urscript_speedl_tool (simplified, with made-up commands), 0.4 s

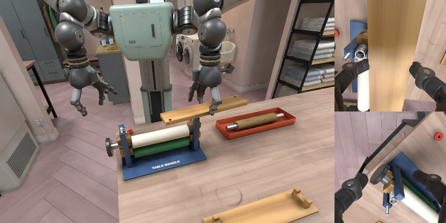R -284 294 546, 0 100 1, 42 -1 91, 60, tips 0 -40 145, 23 101 131, 0 38 146, -23 102 129. L 119 303 525, 0 100 -1, 35 -1 -94, 50, tips 0 34 144, 23 -77 145, 0 -33 146, -23 -78 145. Base. Camera 544, -3 52 86, 100 5 0

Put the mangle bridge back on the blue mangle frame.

right: speedl(in_tool([0.001, 0.000, 0.000, 0.00, 0.00, 0.00]), a=5)
right: rq_move(132)
right: set_thumb([0.000, 0.000, 0.000])
right: set_index([0.000, 0.000, 0.000])
right: set_middle([0.000, 0.000, 0.000])
right: set_ring([0.000, 0.000, 0.000])
left: speedl(in_tool([-0.218, -0.101, -0.034, 0.01, 0.01, 0.13]), a=5)
left: rq_move(183)
left: set_thumb([0.000, 0.000, 0.000])
left: set_index([0.000, 0.000, 0.000])
left: set_middle([0.000, 0.000, 0.000])
left: set_ring([0.000, 0.000, 0.000])
set_base([0.000, 0.000, 0.000])
